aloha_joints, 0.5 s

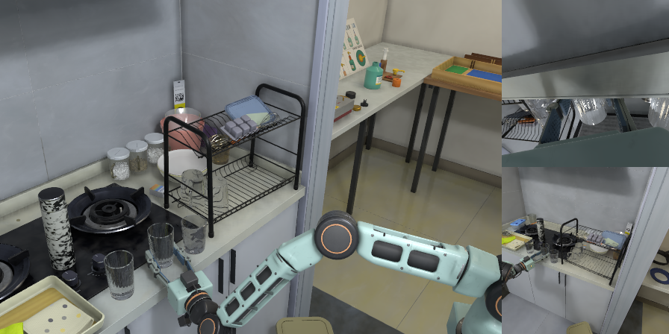R joints 4 77 23 68 36 -82 -40, 827 -91 26, 74 -66 10, 67 75 -1, 58. Torso joints 243. Base. Camera 378 868 860, 20 -86 -48, -97 -25 4
[0.071, 1.348, 0.404, 1.184, 0.637, -1.427, -0.701, 0.42, 0.243, 0.000, 0.000, 0.000]

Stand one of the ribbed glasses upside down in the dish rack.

[0.095, 1.220, 0.463, 1.339, 0.673, -1.469, -0.745, 0.35, 0.244, 0.000, 0.000, 0.000]
